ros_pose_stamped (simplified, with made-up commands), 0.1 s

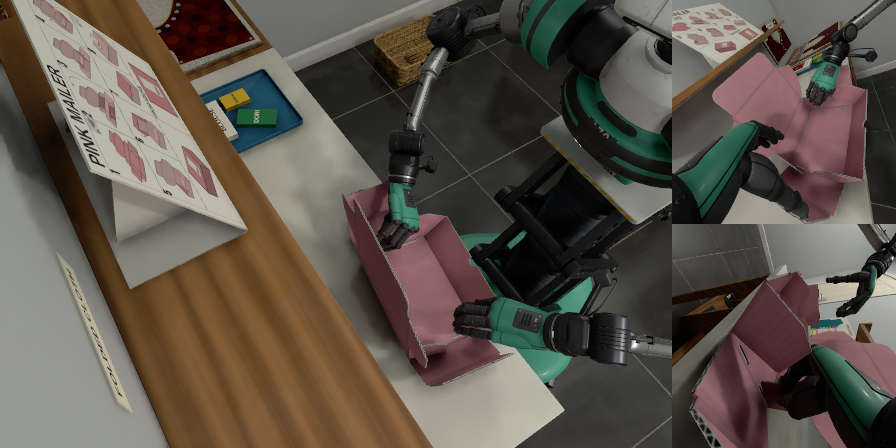R 483 -122 842, 67 7 -74, 4 99 13, 0, tips 9 36 124, 20 48 125, 5 48 126, -12 50 121, -29 49 109. L 456 159 964, 5 -20 -98, -56 81 -19, 96, tips 15 9 124, 21 -103 125, 4 -104 126, -12 -103 121, -28 -102 103. Base. Camera 876 307 1884, -27 -43 -86, -86 52 1
right_pose: {position: {x: 0.4830, y: -0.1220, z: 0.8419}, orientation: {x: 0.041, y: 0.932, z: 0.053, w: 0.355}}
right_gripper: {position: 0.0000}
right_thumb: {thumb_x: 0.0093, thumb_y: 0.0363, thumb_z: 0.1238}
right_index: {index_x: 0.0199, index_y: 0.0480, index_z: 0.1248}
right_middle: {middle_x: 0.0055, middle_y: 0.0483, middle_z: 0.1256}
right_ring: {ring_x: -0.0118, ring_y: 0.0496, ring_z: 0.1208}
right_little: {little_x: -0.0291, little_y: 0.0494, little_z: 0.1090}
left_pose: {position: {x: 0.4561, y: 0.1594, z: 0.9638}, orientation: {x: 0.293, y: -0.951, z: 0.101, w: 0.007}}
left_gripper: {position: 0.0960}
left_thumb: {thumb_x: 0.0153, thumb_y: 0.0093, thumb_z: 0.1238}
left_index: {index_x: 0.0207, index_y: -0.1028, index_z: 0.1252}
left_middle: {middle_x: 0.0041, middle_y: -0.1035, middle_z: 0.1256}
left_ring: {ring_x: -0.0122, ring_y: -0.1034, ring_z: 0.1214}
left_little: {little_x: -0.0278, little_y: -0.1022, little_z: 0.1033}
base: {forward: 0.0000, left: 0.0000, turn_left: 0.000}

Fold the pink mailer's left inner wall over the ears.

right_pose: {position: {x: 0.4824, y: -0.1227, z: 0.8359}, orientation: {x: 0.043, y: 0.935, z: 0.053, w: 0.348}}
right_thumb: {thumb_x: 0.0213, thumb_y: 0.0730, thumb_z: 0.1049}
right_index: {index_x: 0.0194, index_y: 0.0337, index_z: 0.1186}
right_middle: {middle_x: 0.0055, middle_y: 0.0373, middle_z: 0.1186}
right_ring: {ring_x: -0.0113, ring_y: 0.0463, ring_z: 0.1195}
right_little: {little_x: -0.0268, little_y: 0.0477, little_z: 0.1083}
left_pose: {position: {x: 0.4489, y: 0.2029, z: 0.9636}, orientation: {x: 0.417, y: -0.901, z: 0.120, w: 0.028}}
left_thumb: {thumb_x: 0.0155, thumb_y: 0.0087, thumb_z: 0.1242}
left_index: {index_x: 0.0207, index_y: -0.1030, index_z: 0.1251}
left_middle: {middle_x: 0.0041, middle_y: -0.1033, middle_z: 0.1257}
left_ring: {ring_x: -0.0122, ring_y: -0.1034, ring_z: 0.1213}
